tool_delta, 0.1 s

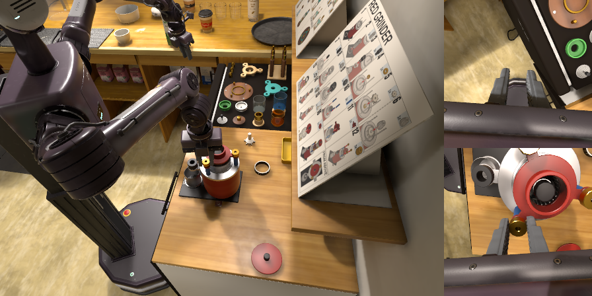R -97 655 511, -1 100 0, 100 1 4, 23. L -206 660 1127, 12 99 12, 73 -1 -69, 23. Base. Camera 856, -6 76 65, 100 7 0

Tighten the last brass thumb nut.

R500500500499500555477 L500500500 B500500500
